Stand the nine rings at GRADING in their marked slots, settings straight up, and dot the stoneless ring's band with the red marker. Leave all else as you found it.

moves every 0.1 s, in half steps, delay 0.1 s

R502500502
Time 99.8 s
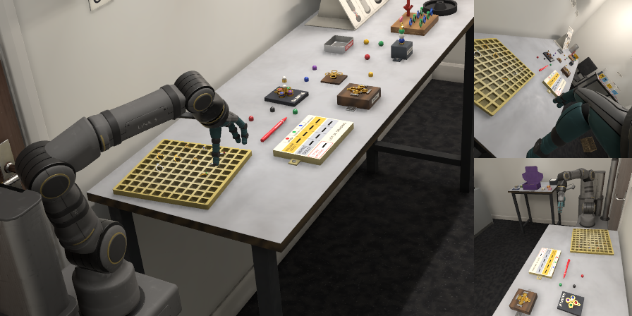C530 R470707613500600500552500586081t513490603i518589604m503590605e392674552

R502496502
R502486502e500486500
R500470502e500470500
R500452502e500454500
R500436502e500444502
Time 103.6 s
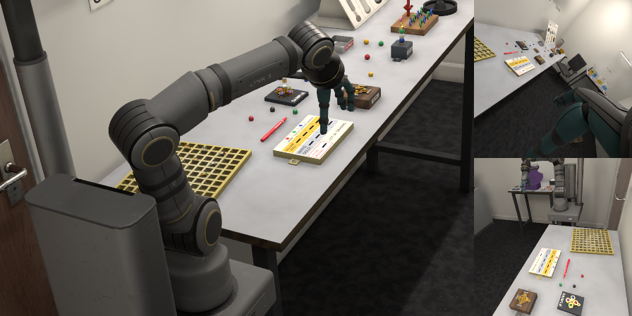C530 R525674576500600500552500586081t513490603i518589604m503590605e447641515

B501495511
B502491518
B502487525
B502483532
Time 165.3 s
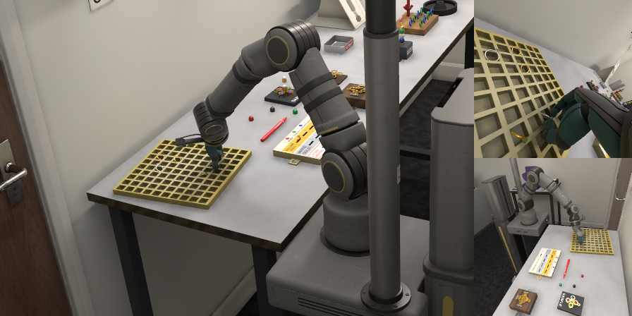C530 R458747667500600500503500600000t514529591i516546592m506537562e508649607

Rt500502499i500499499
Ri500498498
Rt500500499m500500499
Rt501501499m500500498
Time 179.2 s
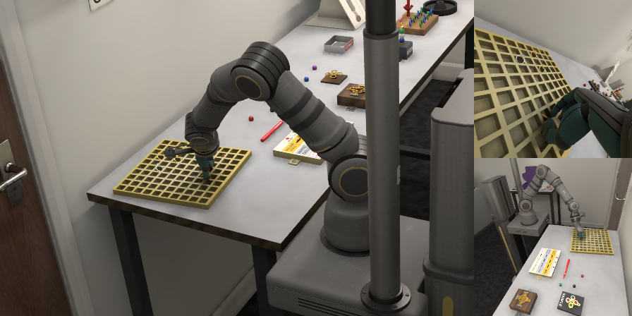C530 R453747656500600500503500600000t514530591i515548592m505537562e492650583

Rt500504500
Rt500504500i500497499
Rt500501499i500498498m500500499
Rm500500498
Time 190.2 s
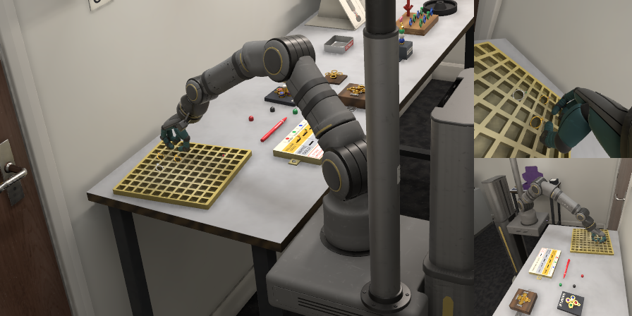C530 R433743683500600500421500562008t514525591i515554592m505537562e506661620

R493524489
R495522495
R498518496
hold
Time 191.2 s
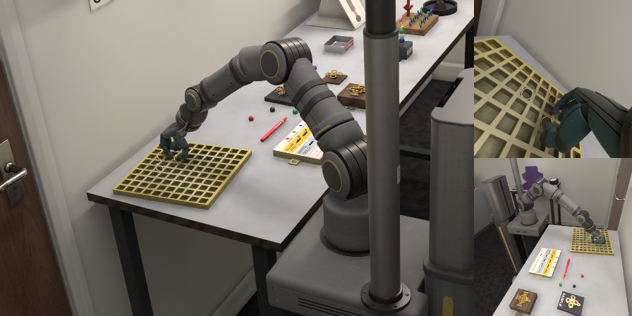C530 R432747681500600500421500562007t514525591i515553592m505537562e504662620

Ri500495500
Rt501502500i501495500
Rt500502500i501495500
Rt500503500i501495499
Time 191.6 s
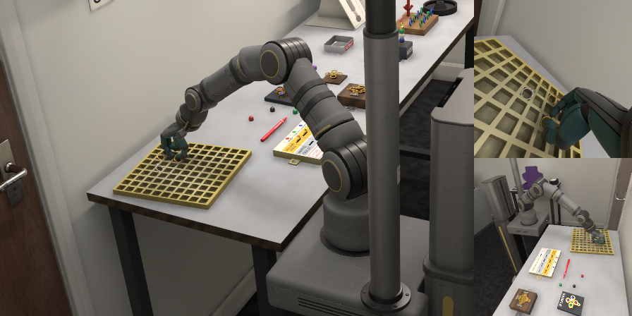C530 R432747681500600500421500562000t515530591i515547592m505537562e504662620

Rt500504500
Rt500504500
Rt500505500
Rt500501499i500498499
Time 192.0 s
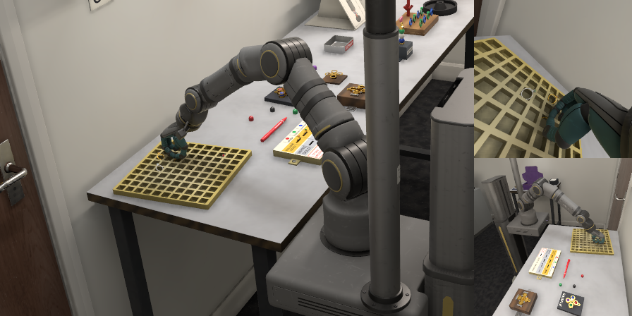C530 R432747681500600500421500562000t515533591i516543592m505537562e504662620

R500500502m500500498
Rt500501498i500497499
Rm500500498
Rm500500498
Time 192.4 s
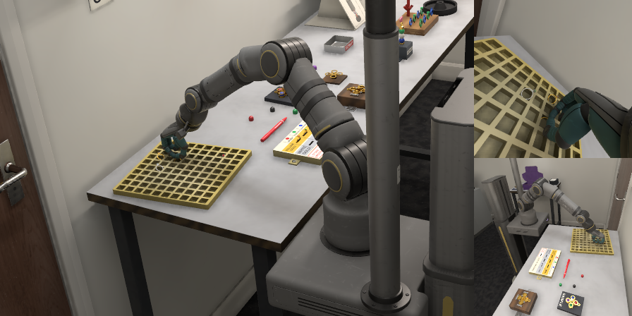C530 R432747681500600500421500562000t514533591i516542591m505537561e504662620

hold
hold
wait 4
R500494500
R500486500
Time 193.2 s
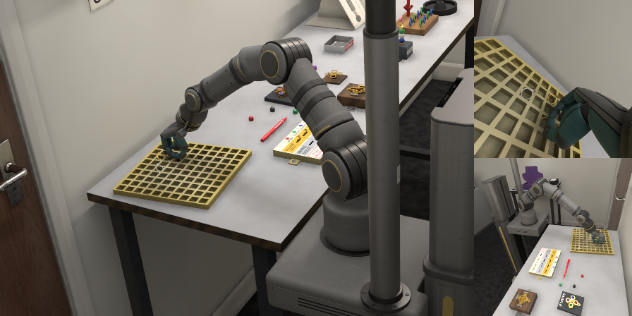C530 R432747681500600500421500562000t514533591i516542592m505537559e504662620

R500480500
R500474500
R500466502
R502462502
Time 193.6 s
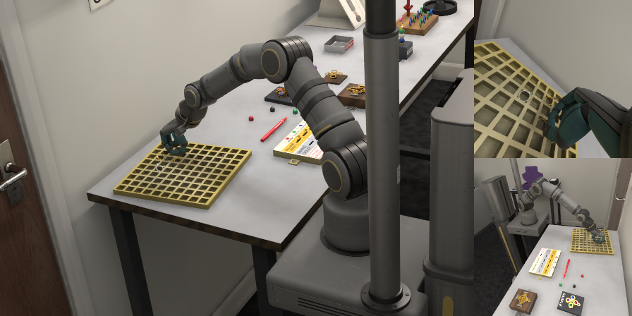C530 R432745681500600500421500562000t514533590i516542592m505537559e505661620

R502468502
R500480500
R500490500
hold
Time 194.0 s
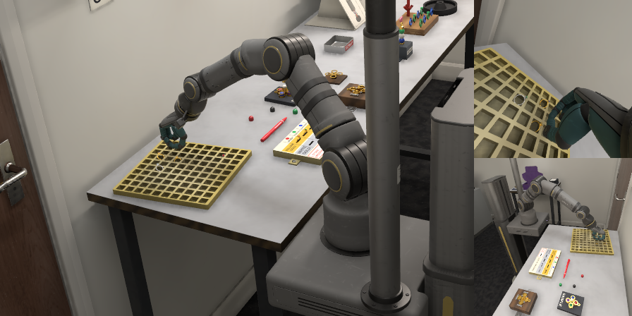C530 R432740681500600500421500562000t514533590i516542592m505537559e506660618

R500498500
hold
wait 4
R480504486500496502500i500500499
R460510471500492502500t500498500i499505500m500500501
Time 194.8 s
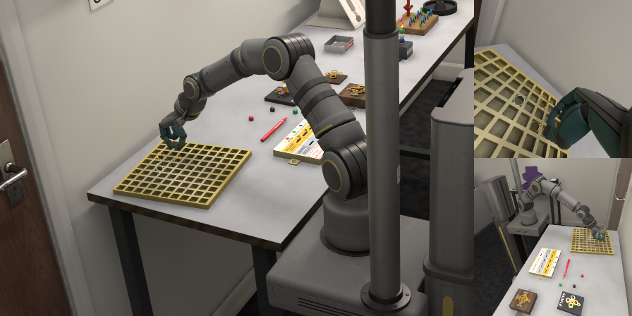C530 R432740681500600500421500562000t514533590i516542592m505537559e506659618

R445514458500490502500t501493501i499510500m500500502
R442516457500490500500t500492501i498511500
R456512467t500494500i499508500m500500502
hold
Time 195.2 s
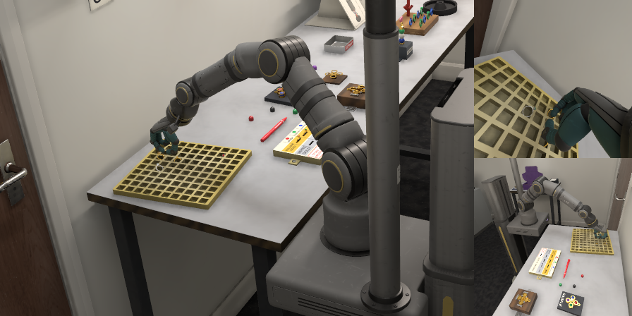C530 R426742676499600500419500559004t515528591i515551591m505537561e503661617

Ri500501500
hold
hold
hold
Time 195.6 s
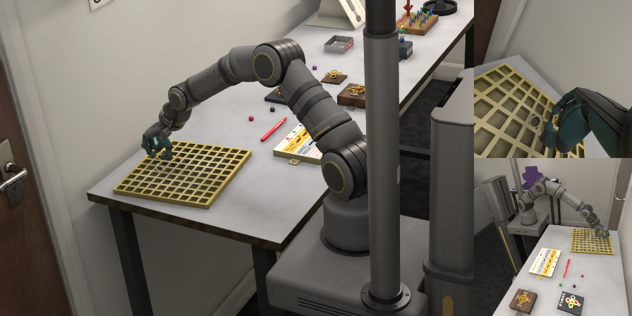C530 R423743674500600500418500557008t514525591i515554591m505537562e501662617

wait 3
R498508496
R495514493
R493522489
R493524491
R495522495
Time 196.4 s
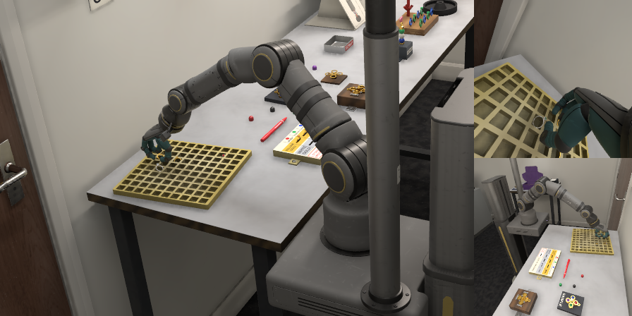C530 R422744673500600500418500557008t514525591i515554591m505537562e500662617

R498518498
hold
R500506500
hold
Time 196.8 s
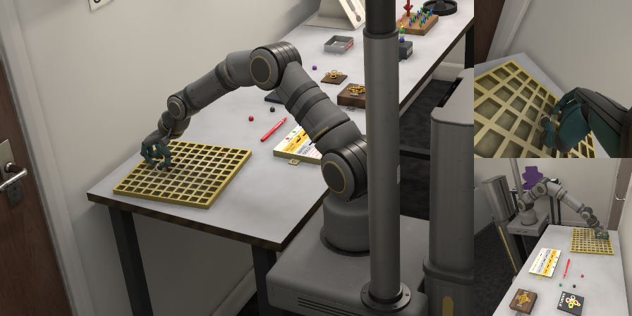C530 R421747672500600500418500557008t514525591i515554591m505537562e499663617

hold
hold
Rt500503500i500497500
Rt500505500i500495500
hold
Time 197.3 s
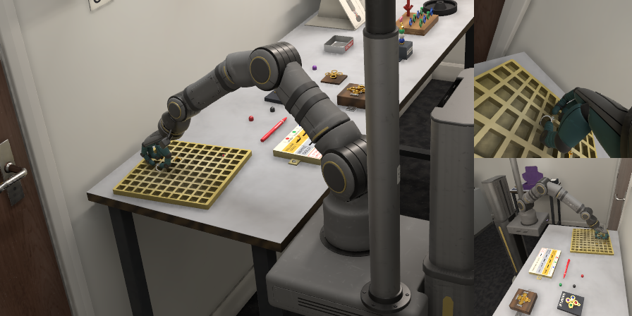C530 R421748672500600500418500557007t514525591i515554591m505537562e499663617

Ri500495500
Ri500495500
Rt500502500i501495500
Rt500503500i501495500
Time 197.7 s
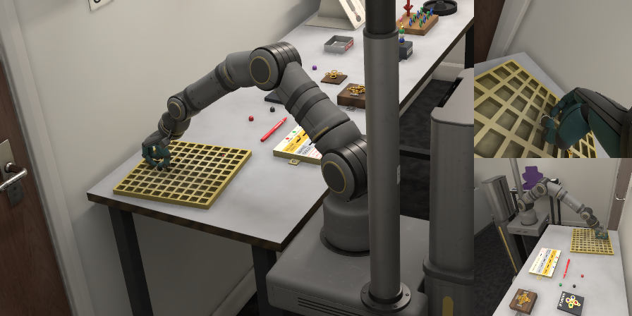C530 R421748672500600500418500557000t515530591i515547592m506537562e499663617

Rt500504500
Rt500504500i500499500
Rt500505499i500500499
Rt500501499i500498499
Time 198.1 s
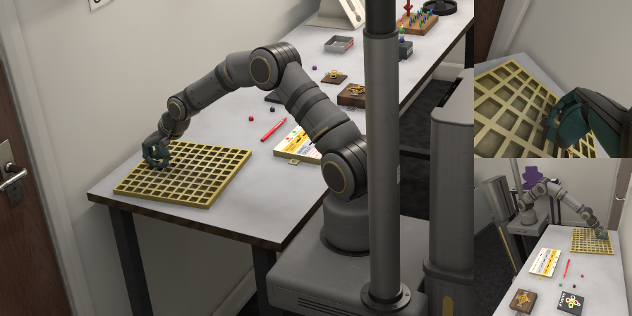C530 R421748672500600500418500557000t515532591i516544592m506537562e499663617

Rt500501498m500500499
Ri500497499m500500498
hold
Rm500500498
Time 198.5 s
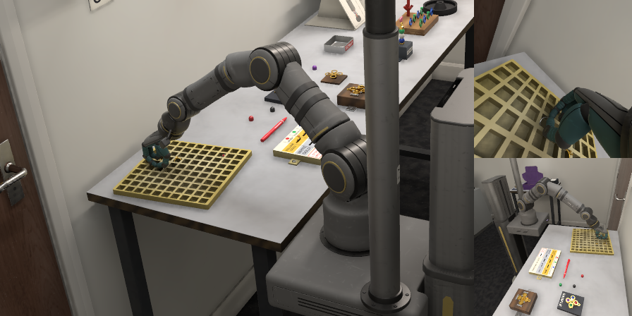C530 R421748672500600500418500557000t515532591i516544592m506537561e499663617

hold
hold
R500490500
R500480500
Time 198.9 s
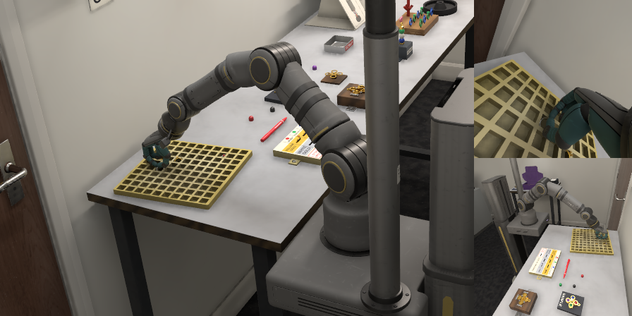C530 R421748672500600500418500557000t515532591i516543591m506537559e499663617

R500466500
R504454501502500500500
R529442505504500503500
R560438509507498507500t500501500
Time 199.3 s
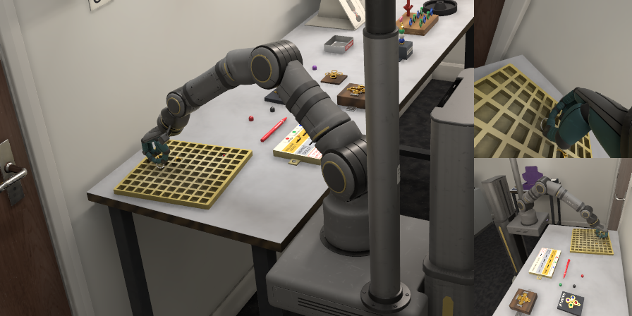C530 R421744672499600500418500557000t515533590i516543591m506537559e500662616

R598450514510498515500
R627470519512496519500
R646490520515496520500
R652498522515496522500
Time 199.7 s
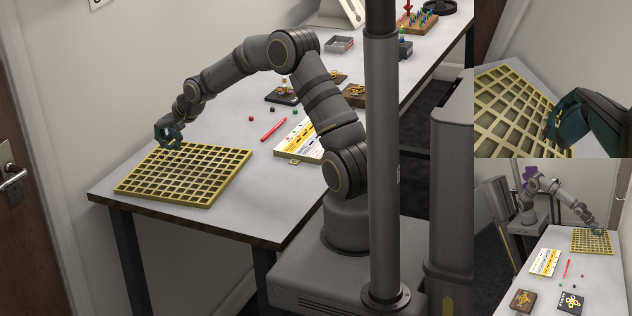C530 R432736674494600504418492557000t515533590i516543592m506537559e511654615

R656502521515496524500
R656502521515496524500
R658498523517496524500
R656494523517496526500
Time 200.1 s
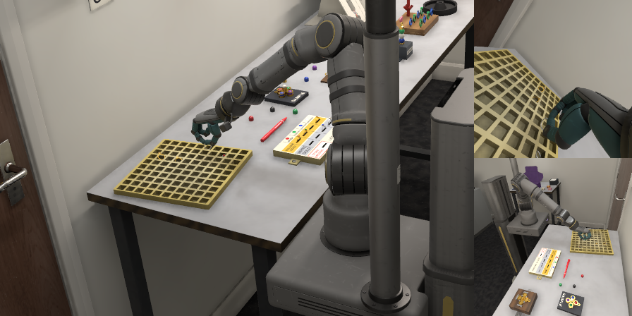C530 R458737678481597512418477553000t515533590i516543592m506537559e544655620

R650494524517496524500
R642494525517498524500
R623496521515498520500
R601498518512498517500
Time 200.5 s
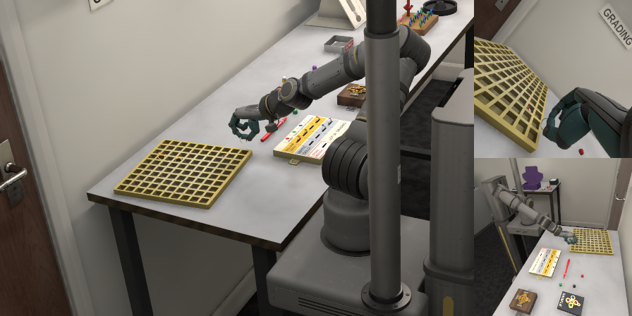C530 R477737681470594519420465549000t515533590i516543592m506537559e566665618

R566498512
hold
hold
hold
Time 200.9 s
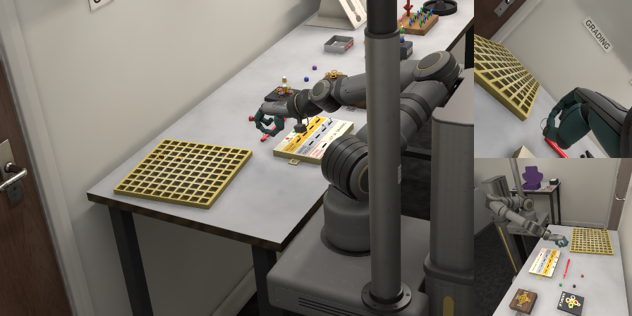C530 R489736683463590523423456546000t515533590i516543592m506537559e581677612

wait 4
R498502498
hold
hold
hold
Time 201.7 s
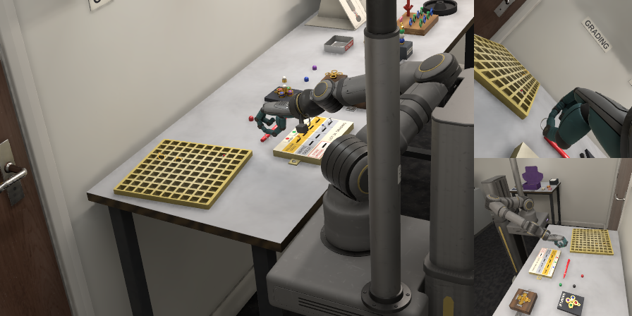C530 R490736683463590523423456546000t515533590i516543592m506537559e581678612

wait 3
R519500506500496502500
R544500511503490506500
R579500520505482511500
R604500526508476515500
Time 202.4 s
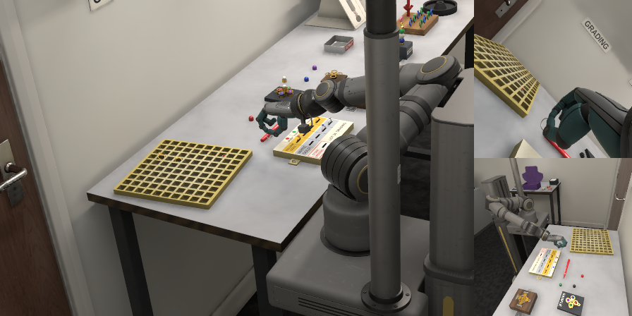C530 R491737684462590523423456545000t515533590i516543592m506537559e583680611

R621500530508472517500
R624502529508472517500
R612510527508474515500e510598485
R593520521505478511500e500578496
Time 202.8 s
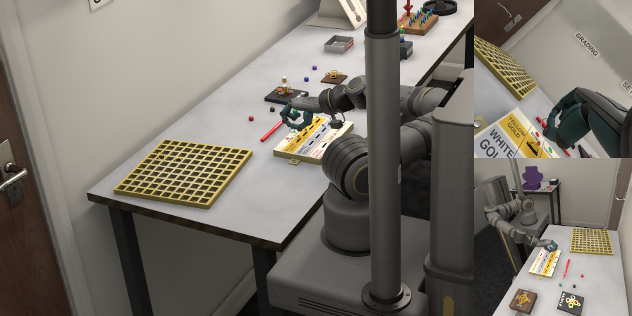C530 R510736688451585520421447532000t515533590i516543592m506537559e591702605

R564528514503484508500
R539530509503488506500
R521524504
hold
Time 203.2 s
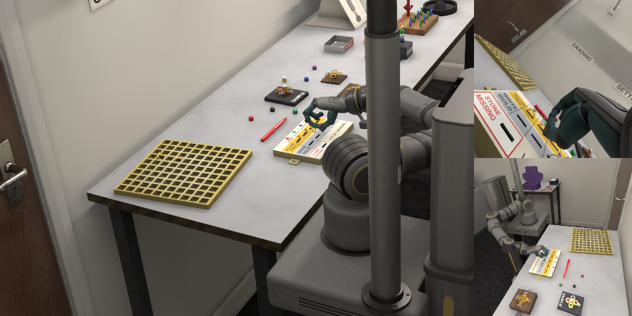C530 R519739690446582518422443524000t515533590i516543592m506537559e590709605

hold
hold
hold
hold
hold
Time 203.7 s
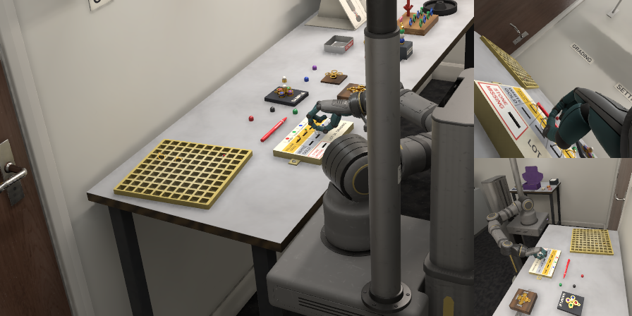C530 R521741691445581517422442522000t515533590i516543592m506537559e590711605

hold
hold
hold
R498498502
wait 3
R496502502498498500500
R496506502498496502500
R494508503
R496510502
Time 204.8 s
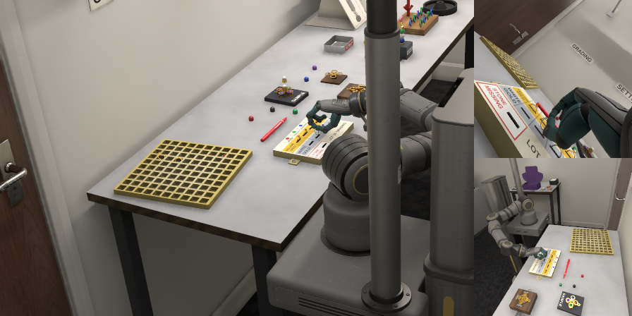C530 R520741691444581516422442522000t515533590i516543592m506537559e589710606

R496510500
R498510500
R498508500
hold
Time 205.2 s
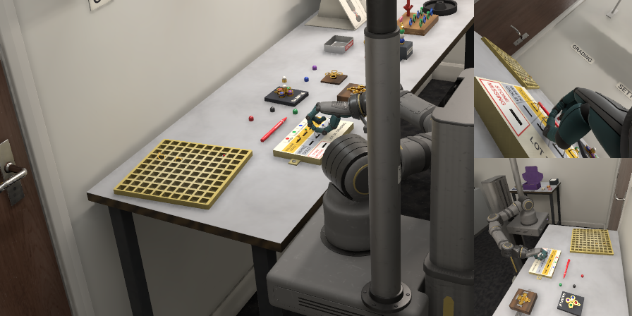C530 R520743691443581516422441521000t515533590i516543592m506537559e589712606

hold
hold
hold
hold
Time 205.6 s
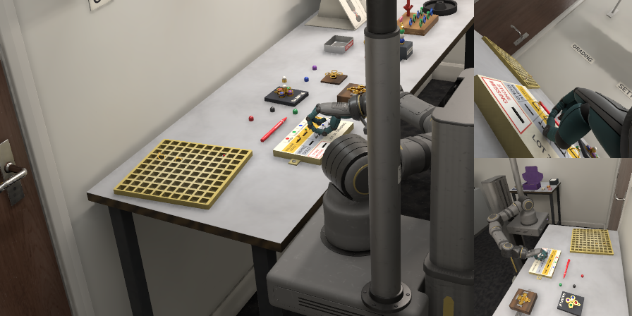C530 R520743691443581516422441521000t515533590i516543592m506537559e589712606

Rt499500500i500499500
Rt500499500i500501500
Rt500498500i500502500
Rt500497500i499503500
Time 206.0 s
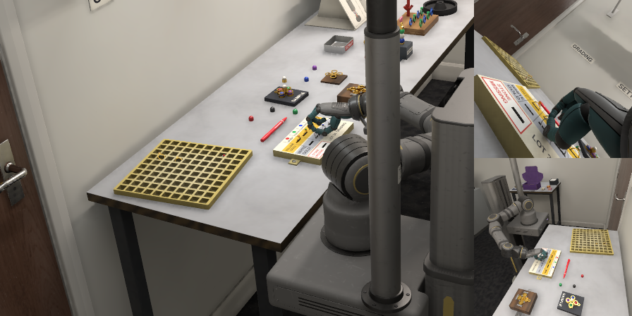C530 R520743691443581516422441521000t514533590i516543592m506537559e589712606

Rt500496500i499504500
Rt500495500i499508500m500500501
Rt500497500m500500502
hold
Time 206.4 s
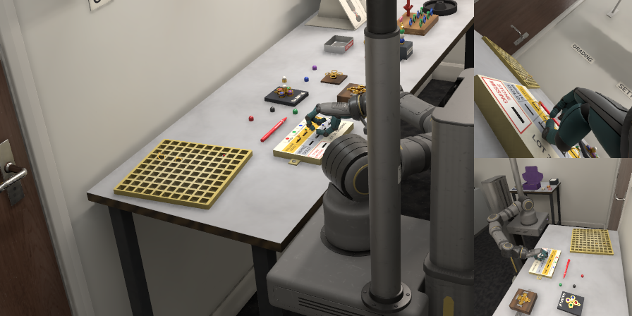C530 R520743691443581516422441521001t514529590i515548592m506537559e589712606

Rt501498500m500500502
hold
Rt501498501
Rt500497501
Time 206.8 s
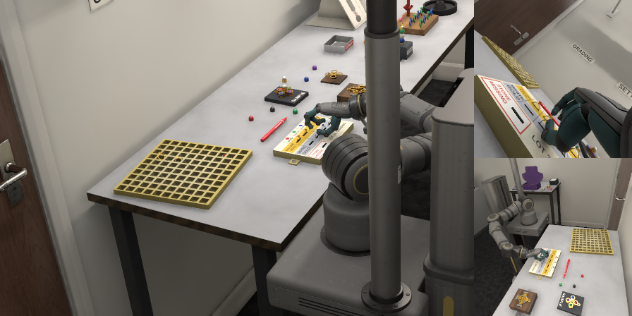C530 R520743691444581516422441521004t515528590i515552592m506536562e589712606

hold
Rt500497501
hold
hold
R500488496t500494501i500502500
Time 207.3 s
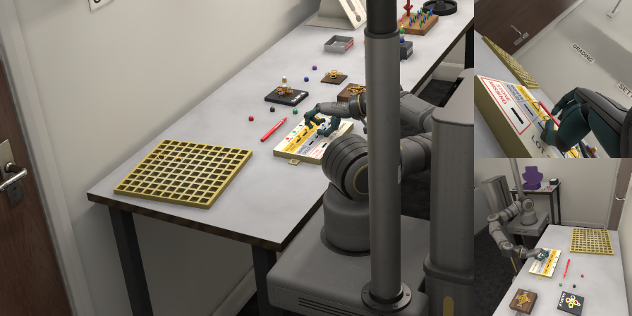C530 R520743691444581516422441521004t515528590i515552592m506537562e589712606

R495474493500504500500
R462464485497512494500t500494501
R421462480495522489500t500499500
R380472472492530483500t500502500
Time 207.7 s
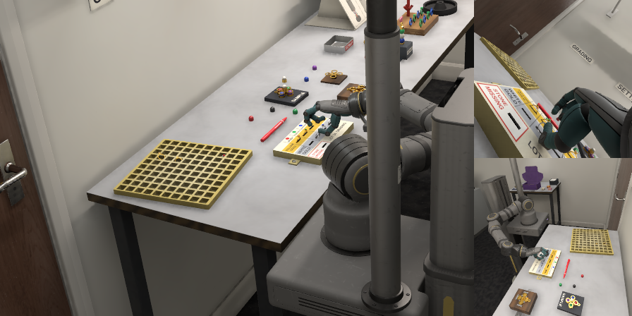C530 R518740690445582517422443524011t515522591i515554592m506537562e590707605

R355482469492534481500
R343490471489532479500
R338496476489530477500
R335502484487524477500
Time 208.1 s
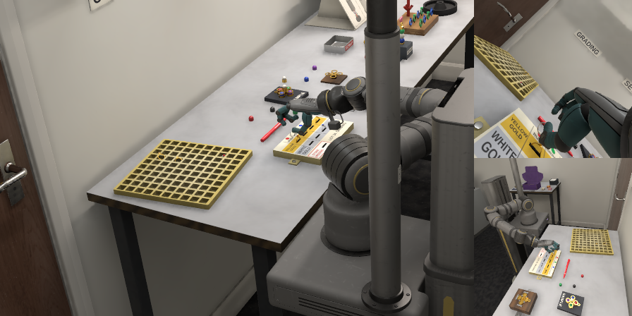C530 R501737686455587520421451538009t515524591i515554592m506537562e589694608

R336506494487518475500
R335508504487512475500
R336508510487508475500
R336506514487506475500
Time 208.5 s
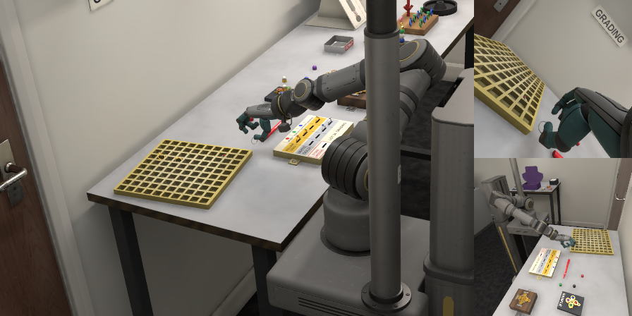C530 R477739684469594517420465549009t515524591i515554592m506537562e567670620

R335506514485506476500
R335504516485506474500
R333504515485504474500
R338504514487504473500
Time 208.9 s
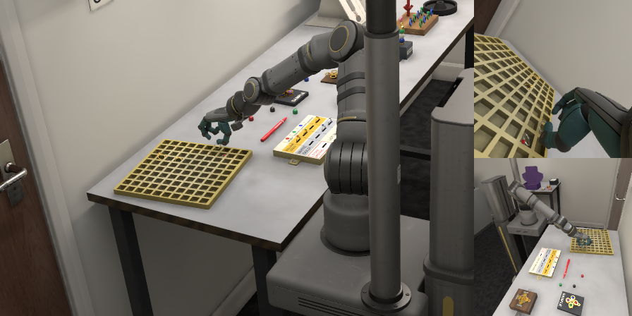C530 R454741686482598510418479554009t515524591i515554592m506537562e536660626

R346506511487504475500
R368508508489504479500
R394510505490504483500
R432508502495502489500
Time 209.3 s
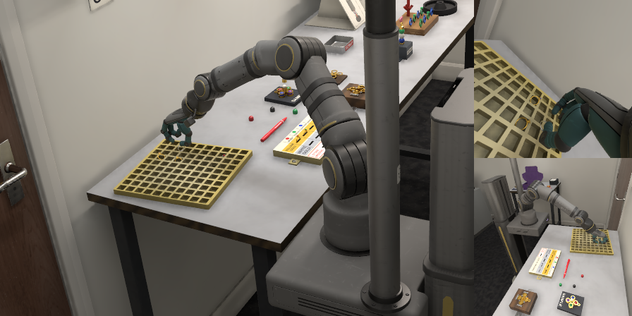C530 R431742688494600503418494557009t515524591i515554592m506537562e510665625

hold
R486502500
hold
hold
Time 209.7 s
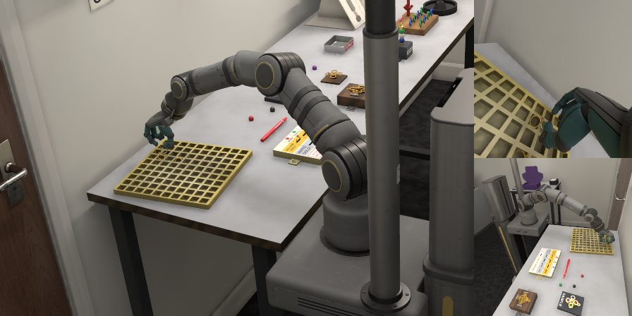C530 R423742688499600500418499558009t515524591i515554592m506537562e501672625

hold
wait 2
R502500500
hold
R502500500
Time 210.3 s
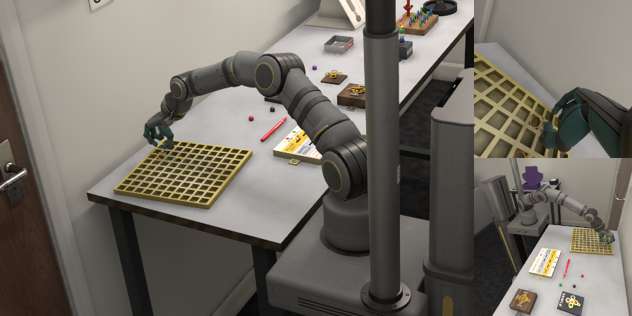C530 R423743688499600500418499558009t515524591i515554592m506537562e501672625

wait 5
R500490500
R500480500
R500472500
R500470500
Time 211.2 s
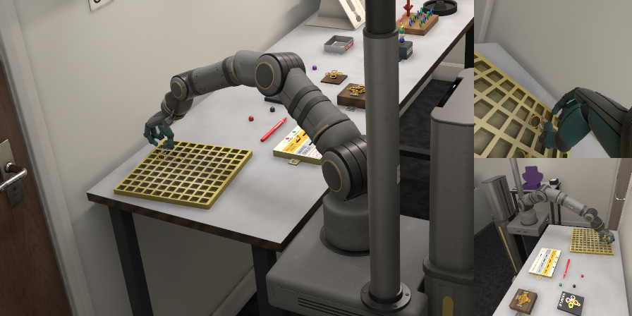C530 R423742688499600500418499558009t515524591i515554592m506537562e501671624

R500476500
hold
hold
hold
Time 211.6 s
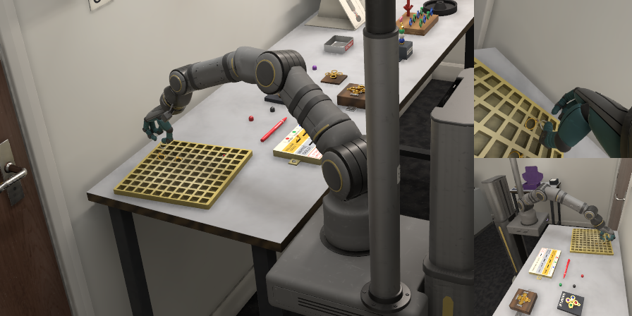C530 R423738688499600500418499558009t515524591i515554592m506537562e501670624

hold
Rt500502500i500497500
Rt500504500i500495500
Ri500495500
Rt500503500i501495500
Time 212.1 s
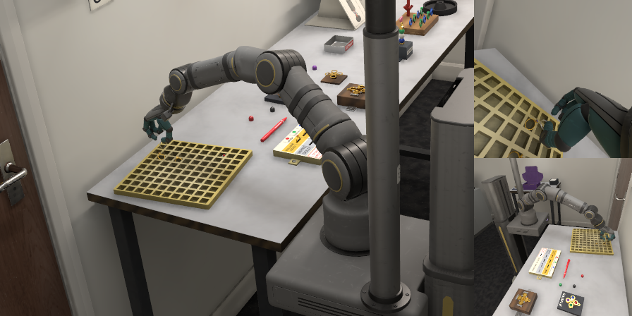C530 R423738688499600500418499558006t515526591i515552592m506537562e501670624

Ri501495500
Rt500502500i501495500
Rt500503499i500495499
Rt500504499
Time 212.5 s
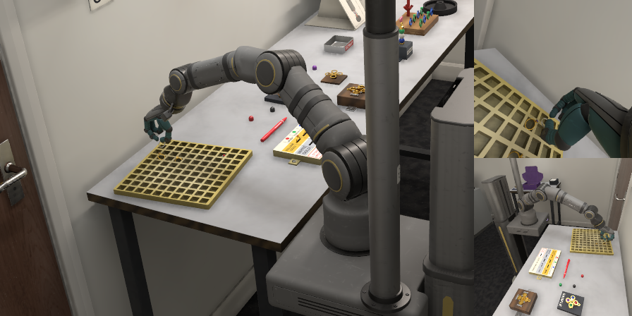C530 R423738688499600500418499558000t515529591i516546592m506537562e501670624

Rt500504500i500498500
Rt500504500
Rt500504500
Rt500500499
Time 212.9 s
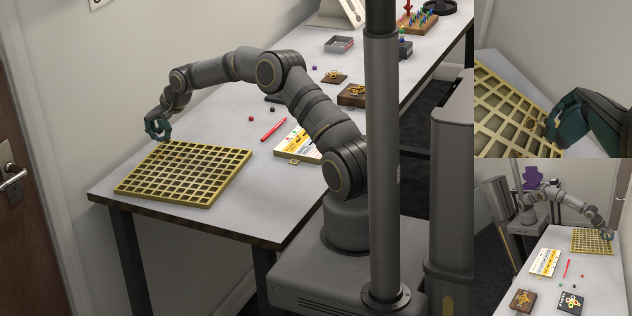C530 R423738688499600500418499558000t515533591i516543592m506537562e501670624

Rt500500499i500498499m500500499
hold
Rt500501499m500500498
R504498500
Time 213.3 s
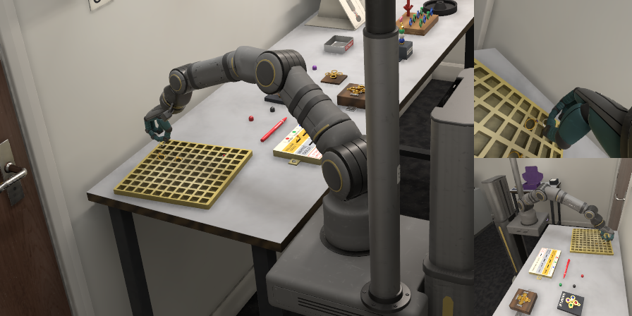C530 R423738688499600500418499558000t515533590i516543592m506537561e501670624

R524498499500498500500
R550498498500494500500
R584496498500490498500m500500499
R610496496498488498500
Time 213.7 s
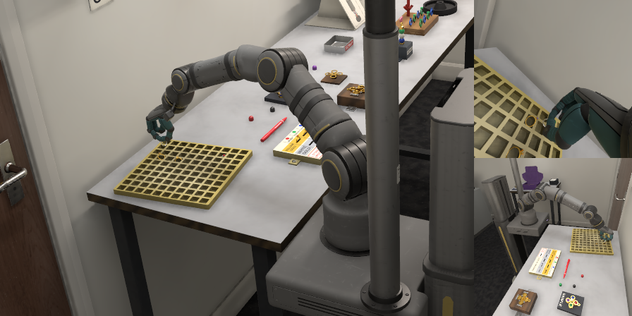C530 R425738688499600501418499557000t515533590i516542592m506537560e503668624

R629496496498486498500
R638496495498484500500
R642496493500484500500
R644494492500484500500
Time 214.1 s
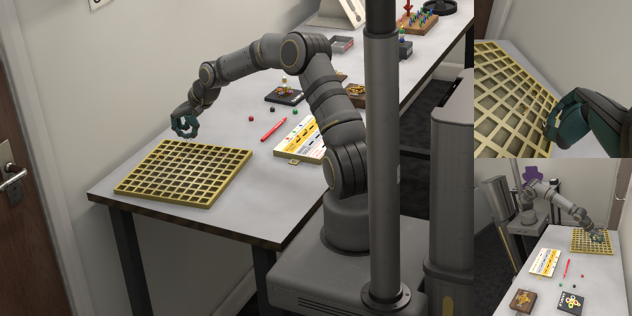C530 R442737688500600500414500552000t515533590i516542592m506537559e517661625

R642494493500484498500
R642494495500484498500
R636496495498484498500
R626496495498484500500
